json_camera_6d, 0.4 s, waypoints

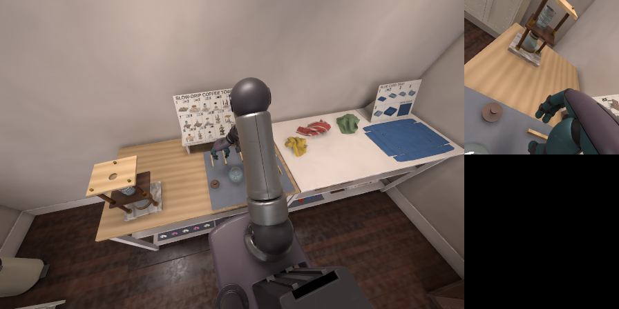R -62 13 883, -1 59 81, -100 5 -4, 36, tips 14 21 124, 24 72 126, 6 72 125, -10 40 66, -21 39 59. Base. Camera 919, 0 -60 -80
{"arm": {"position": [-0.062, 0.013, 0.883], "rotation": [0.067, 0.804, -0.591, -0.998, 0.050, -0.044], "gripper": 0.036, "thumb": [0.014, 0.021, 0.124], "index": [0.024, 0.072, 0.126], "middle": [0.006, 0.072, 0.125], "ring": [-0.010, 0.040, 0.066], "little": [-0.021, 0.039, 0.059]}, "base": [0.000, 0.000, 0.000]}

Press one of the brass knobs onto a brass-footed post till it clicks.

{"arm": {"position": [0.007, 0.058, 0.988], "rotation": [0.043, 0.802, -0.596, -0.999, 0.036, -0.024], "gripper": 0.036, "thumb": [0.015, 0.021, 0.124], "index": [0.024, 0.072, 0.126], "middle": [0.006, 0.073, 0.125], "ring": [-0.010, 0.040, 0.065], "little": [-0.021, 0.039, 0.060]}, "base": [0.000, 0.000, 0.000]}
